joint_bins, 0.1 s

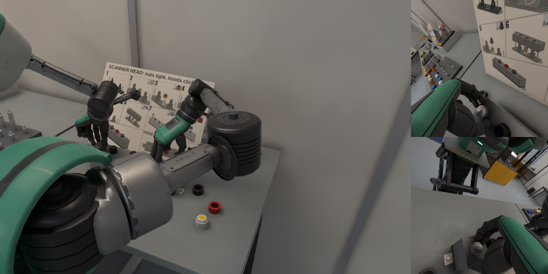R joints 101 32 -100 69 130 -92 -103, 508 -126 93, 0 -1 -100, -74 67 -1, 30, tips 15 25 124, 24 69 125, 6 69 126, -10 40 65, -22 39 59. L joints 122 21 -121 100 85 -93 140, 506 117 93, -1 0 -100, -40 -92 0, 31, tips 15 -24 124, 24 -69 126, 6 -70 125, -10 -40 66, -22 -39 59. Torso joints 223. Base. Camera -136 -461 598, 82 29 -50, 37 -93 5

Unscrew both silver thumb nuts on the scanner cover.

132 145 123 150 123 160 168 78 128 128 128 128 128 128 128 128 128 128 128 128 128 128 128 134 142 122 145 107 152 97 81 128 128 128 128 128 128 128 128 128 128 128 128 128 128 128 129 128 128 128
